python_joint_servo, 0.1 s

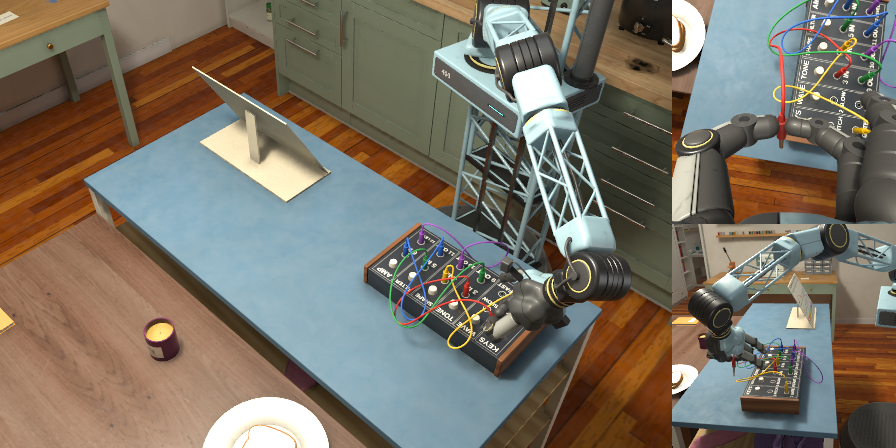R joints -50 67 21 47 -43 95 -132, 600 629 199, 18 -52 -83, -94 -35 2, 5, tips 0 -17 158, 30 97 176, 0 11 161, -30 94 177. Torso joints 590. Base. Camera 1332 1197 1325, -38 -60 -70, -84 54 0
arm.servo_j([-0.867, 1.161, 0.374, 0.812, -0.753, 1.661, -2.299])
arm.gripper.move(0.005)
arm.move_thumb(0.000, -0.017, 0.158)
arm.move_index(0.030, 0.097, 0.176)
arm.move_middle(0.000, 0.011, 0.161)
arm.move_ring(-0.030, 0.094, 0.177)
torso.move(0.590)
base.move(0.000, 0.000, 0.000)

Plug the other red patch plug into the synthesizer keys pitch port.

arm.servo_j([-0.907, 1.097, 0.349, 0.965, -0.827, 1.622, -2.319])
arm.gripper.move(0.000)
arm.move_thumb(0.000, -0.003, 0.149)
arm.move_index(0.030, 0.095, 0.177)
arm.move_middle(0.000, -0.014, 0.143)
